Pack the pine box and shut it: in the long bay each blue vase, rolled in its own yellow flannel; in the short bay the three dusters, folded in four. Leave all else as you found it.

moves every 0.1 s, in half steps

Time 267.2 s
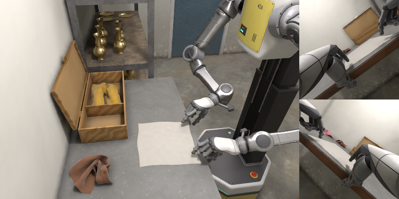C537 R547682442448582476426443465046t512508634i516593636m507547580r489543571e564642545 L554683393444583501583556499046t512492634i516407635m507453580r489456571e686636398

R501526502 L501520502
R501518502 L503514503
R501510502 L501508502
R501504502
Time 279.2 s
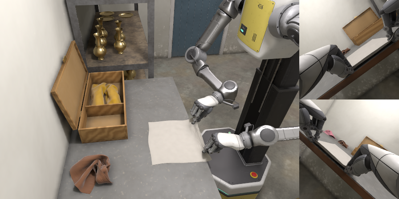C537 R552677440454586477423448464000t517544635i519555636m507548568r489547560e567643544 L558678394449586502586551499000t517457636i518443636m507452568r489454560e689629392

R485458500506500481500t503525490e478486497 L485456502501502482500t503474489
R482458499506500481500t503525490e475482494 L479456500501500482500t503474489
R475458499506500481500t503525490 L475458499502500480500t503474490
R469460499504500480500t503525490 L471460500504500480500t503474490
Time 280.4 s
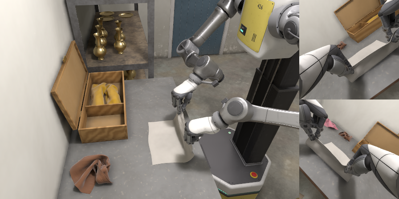C537 R532659437494599487408489462000t517544635i519556636m507548568r489547560e554632540 L537660392489599508599511501000t517457636i518443636m507452568r489454560e645592350

R455494497503500482500t503525490 L455490497503498484500t503474489
R453494496503500482500t503525490 L455492497501498482500t503473489
R452496498503502482500t503525490 L455496497501500482500t503473489
R452500498501504484500t503525490e481474486 L453500496503500482500t503473489
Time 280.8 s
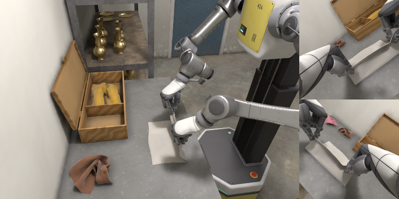C537 R522659436508599490408503462000t517545635i519556636m507548568r489547560e550628537 L528659391502599510600497502000t517457636i518443636m507452568r489454560e630588348

R455506497501502484500t503524490 L453504496503498482500t503473489
R455512497503502482500t503524490 L455508497503498482500t503473489
R457514497503502482500t503524490 L457514497503498482500t503473489
R459518498503504482500t503524490 L459518496501498482500t503473489
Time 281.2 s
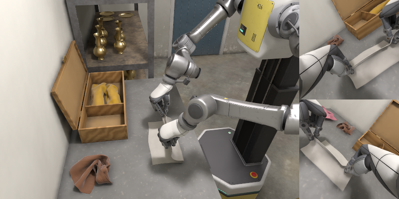C537 R513661435521597492408517464000t517545635i519556636m507548568r489547560e547622534 L518661390516598513599483503000t517458636i518444636m507452568r489454560e616590351

R461520499503504482500t503524490 L463520497501498482500t503473489
R467522498505502483500t503524490 L467520498501500482500t503473489
R473522498505502485500t503524490e487468475 L471520500501500484500t503473489
R481518501503502490500t503524490e482468484 L481516501499498489500t503473489
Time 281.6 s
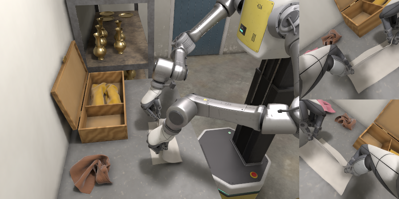C537 R506666434533594495411529466000t517545635i519556636m507548568r489547560e545617528 L512666389528595515596471503000t517458636i518444636m507452568r489454560e604593355

R487510502502502494500t503524490e486476490 L489510501500498494500t503473489
Rt503524490e494486492 Lt503473489
R501498502t503524490 Lt503473489
Rt503524490 Lt503473489
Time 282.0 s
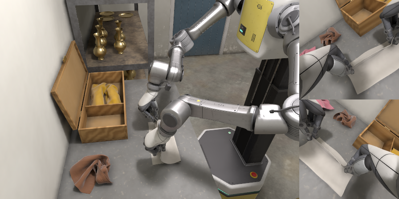C537 R504668434537593496412533467000t517545635i519556636m507548568r489547560e543614527 L509668389532593516594467504000t517458636i518444636m507452568r489454560e601594356

Rt503524490 Lt503473489
Rt503524490 L499498502t503473489
R499502502t503524490 L498502501t503473489
R498506501501500498500t503524490 L498504501499500498500t503473489
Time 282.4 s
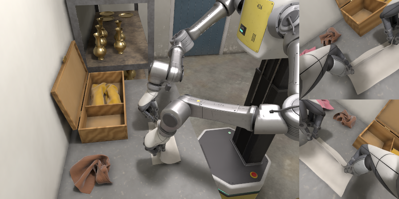C537 R503668433536593496411533467000t517545635i519556636m507548568r489547560e543614527 L509668389532593516594467504000t517458636i518444636m507452568r489454560e601594356

R494512500501500496500t503524490e496484486 L496512501499500496500t503473489
R490520499501502496500t503524490e490476484 L489520501499500496500t503473489
R489524501502502494500t503524490e491474483 L489524503502498494500t503473489
R491526502502502494500t503524490e494474479 L489526501500498494500t503473489
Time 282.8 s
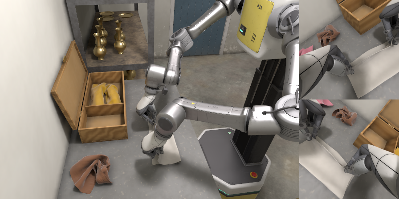C537 R501673433540592497412537468000t517545635i519556636m507548568r489547560e542610525 L507673389536592516593463504000t517458636i518444636m507452568r489454560e597597359

R494526500t503524490e495476482 L493526502t504473489
R496524501t503524490e496480484 L496524501t504473489
R499518502t503524490e498486487 L498520501t504473489
R501510502t503524490e499490489 L498512501t504473489
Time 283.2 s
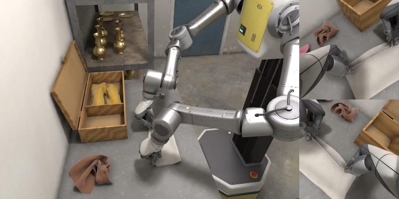C537 R500678433541591497413538469000t517545635i519556636m507548568r489547560e540607523 L506678389537591516592462505000t517458636i518444636m507452568r489454560e594600361

Rt503524490e500494492 L501504502t504473489
R501500504t503524490 Lt504473489
Rt503524490 Lt504473489
Rt503524490 Lt504473489
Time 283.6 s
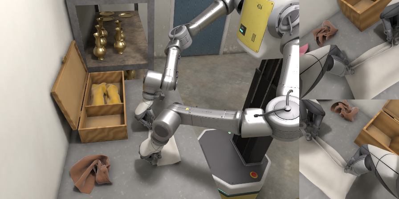C537 R500679433541591497413538469000t517545635i519556636m507548568r489547560e540606523 L505679389537592516592462505000t517458636i518444636m507452568r489454560e594600362

Rt503524490 Lt504473489
Rt502523490i503477489 Lt503474490
Rt501513494i501487494m500499503r500499502 Lt501484493i502513494m500500503r500501503
Rt499495498i499505499m500498508r500497507 L501498502t499502498i500494500m500501506r500502508
Rt497484499i497518500m500500509r500498507 Lt498514499i499483501m500501511
Rt497483500i498520501m500500509r500499506 Lt497516499i498480501m500501509r500500507
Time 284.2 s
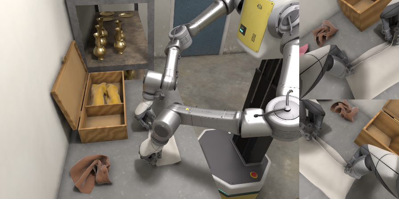C537 R500679433541591497413538469000t517542634i518558635m507547573r489544565e540606523 L505679389537592516592462505000t517458634i518442635m507452572r489455565e594600362

Rt498485501i499516500r500499505 Li498483500r500501505
Rt499494500i499513500r500499504 Lt499505499i498485499m500500502
Rt500499500i499511500 Lt500501500i498488499
Ri498510501 Lt500499500i498489500
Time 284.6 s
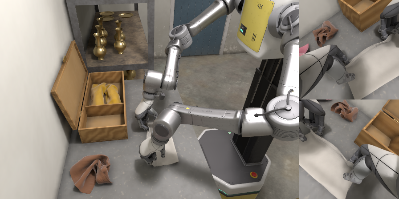C537 R500679433541591497413538469016t515527634i517571634m507547580r489543571e540606523 L505679389537592516592462505017t515473634i517428633m507453580r489457571e594600362

Ri498510502
Ri498510502 Li498491502
Ri498510502
Ri498510502 Li499492503
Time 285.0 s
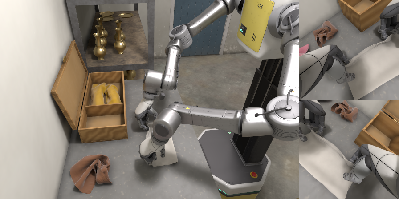C537 R500678433540591496413537469017t515527634i516572634m507547580r489543571e540606523 L505678389536592516593462505017t515472634i516426634m507453580r489457571e594600362

hold
Ri498510502
Ri498511502 Li499491502
hold
R499502502 L499504502500500500500
R497502503499500502500i499512502e494490498 L498502501501500502500
R493500502498500508500e490486505 L494500500500500506500i498490502
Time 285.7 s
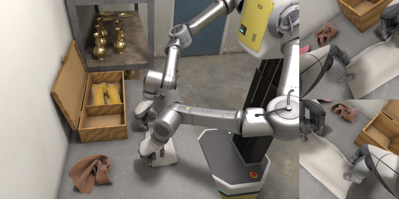C537 R499678433539592496412536469017t515527634i516574635m507547580r489543571e539605523 L505678389535592516593464505017t515472634i517426636m507453580r489457571e594600362

R489498503497502511500i499511502e491490508 L491498502499500510500
R487496502494502513500 L487496500498500514500i498492501
R485494502494500513500 L487496500499500516500
R483496501493500515500i499504500 L484496499499500516500i499497500
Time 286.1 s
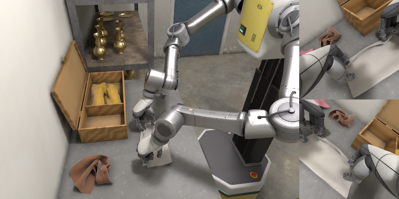C537 R495677432530595492409526468022t515527634i515583637m507547580r489543571e537604526 L501678388525596515596474505021t515472634i515419637m507453580r489457571e597601361

R483496501495500517500i499500500 L484494499499500516500i500500499
R485494500495500515500i500494499 L485494500499500516500i501506499
R487492500494500513500i501492499 L487492500499500516500i501507499
R489490501i501492499 L487490500
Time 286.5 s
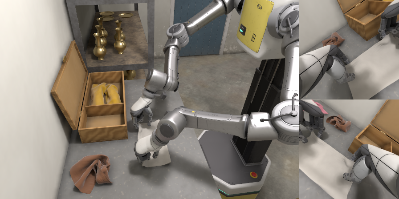C537 R491677432520597489407515467019t515527634i516577636m507547580r489543571e537605528 L497677387514598515599485505018t515472634i516424636m507453580r489457571e599603361

R489488501 L487488500
R487484500 L487484500
R489480501 L491482502i500501500
R494478500 L493478502
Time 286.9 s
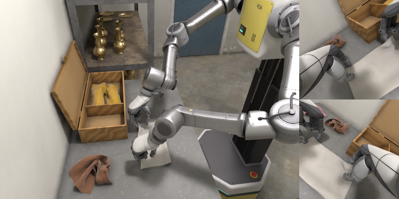C537 R489674431520597488407515467017t515527634i516574636m507547580r489543571e537604528 L494674387514598515599485505017t515472634i516425636m507453580r489457571e598602361

R498480501 L496478501
R499484504 L498484501
R499488504 L499490502
L501494502
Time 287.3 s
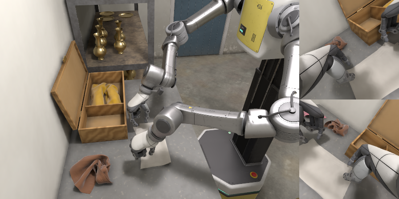C537 R488671431520597489407515467017t515527634i516574636m507547580r489543571e536602528 L493671387514598515599485505017t515472634i516425636m507453580r489457571e597601361

hold
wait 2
R503498503499498502500
R503496503499496502500 L504494499499500502500t499504500i500497500
R504494507501492502500 L509490498499500504500t499507500i500493500
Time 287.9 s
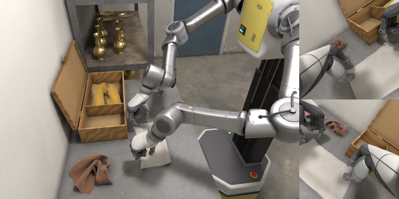C537 R488671431519597489407514466017t515527634i516574636m507547580r489543571e536602529 L493671387514598515599486505018t515473634i516425636m507453580r489457571e597601360

R505488512501486502500 L514484494496502507500t498510500i500490500
R506484514501478502500e487482517 L519480491495502509500t498511500i500489500
R507482519503470505500 L524476489495502511500t498511500i500489500
R508484523503466505500 L530476484494504513500t498510500i500491500
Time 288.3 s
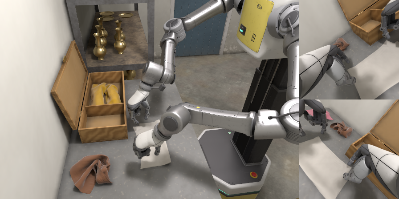C537 R489668434518598493413512452017t515527634i516574636m507547580r489543571e533599533 L497667384508599511600492504037t513485634i516412636m507453580r489457571e603599357

R509486526503466505500 L532478485493504515500
R510486524503466505500 L532482483494504513500
R507488525503466505500 L534486483496502513500
R506492527503466505500 L534490483498502512500e542488486
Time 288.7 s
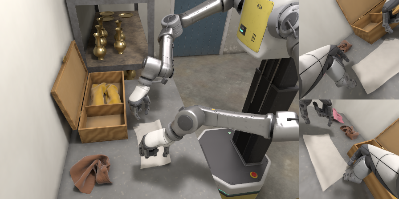C537 R490666439514599500428510432017t515527634i516574636m507547580r489543571e529596540 L503664380498600507600502502046t512492634i516407636m507453580r489457571e614597353

R509496526503466505500 L536490484498502512500
R511496526501466504500e489478522 L537490482498502512500
R508498530499466504500 L541490483498502512500
R508500530499466504500 L541490481498502512500
